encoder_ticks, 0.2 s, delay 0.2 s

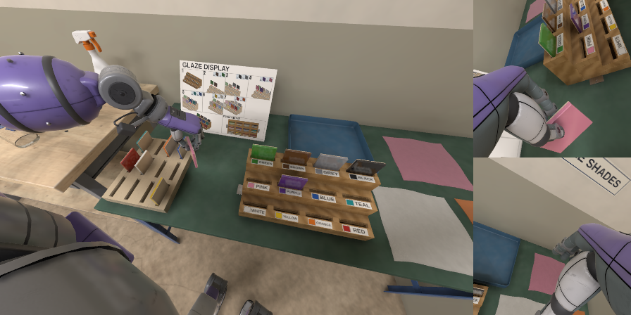R joints 132 52 -57 88 -102 108 -149, 502 -288 542, 0 0 -100, 100 0 0, 96, tips 15 -12 123, 21 106 124, 4 106 125, -13 107 122. L joints 114 98 -102 130 90 -50 -21, 359 311 183, 3 11 -99, -66 75 7, 2, tips 16 -37 125, 21 -56 126, 3 -53 126, -12 -50 121. Torso joints 464. Base. Head 28 52. Camera 137 35 545, 54 29 -79, 47 -88 0
3546,2636,1397,3050,889,3280,358,96,15,-12,123,21,106,124,4,106,125,-13,107,122,3349,3161,886,3524,3068,1485,1812,2,16,-37,125,21,-56,126,3,-53,126,-12,-50,121,464,0,0,2048,2366,2640

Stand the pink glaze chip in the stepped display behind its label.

3546,2636,1397,3050,889,3279,358,96,15,-12,123,21,106,124,4,106,125,-13,107,122,3337,3025,914,3601,2820,1410,2301,0,16,-60,116,20,-43,121,4,-47,122,-12,-48,120,464,0,0,2048,2364,2640
